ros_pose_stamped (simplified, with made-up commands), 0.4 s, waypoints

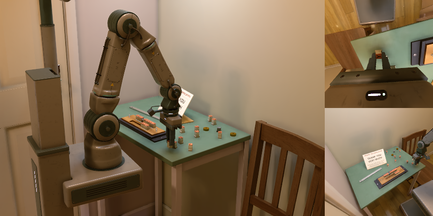R 365 12 45, 0 0 -100, 1 100 0, 15. Base. Camera -496 -1549 843, 44 83 -34, 88 -47 0
pose: {position: {x: 0.3653, y: 0.0123, z: 0.0449}, orientation: {x: -0.006, y: -1.000, z: 0.001, w: 0.001}}
gripper: {position: 0.0152}
base: {forward: 0.0000, left: 0.0000, turn_left: 0.000}

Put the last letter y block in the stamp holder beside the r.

pose: {position: {x: 0.3658, y: 0.0346, z: 0.0749}, orientation: {x: 0.072, y: -0.997, z: 0.001, w: 0.000}}
gripper: {position: 0.0122}
base: {forward: -0.0002, left: 0.0000, turn_left: 0.001}
